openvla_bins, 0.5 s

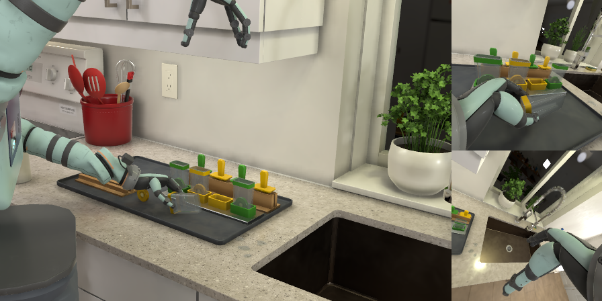R -20 -188 950, -3 95 30, 97 -5 25, 81, tips 13 -10 103, 18 89 104, 3 90 105. L -121 127 1376, 66 68 -32, -60 22 -77, 21, tips 12 -21 104, 17 -54 105, 3 -55 105. Base. Camera 563, 2 -96 -29

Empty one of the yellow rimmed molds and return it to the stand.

128 128 128 128 128 128 255 128 128 128 128 128 128 128 128 128 142 117 114 157 117 166 19 128 128 128 128 128 128 128 128 128 128 128 128
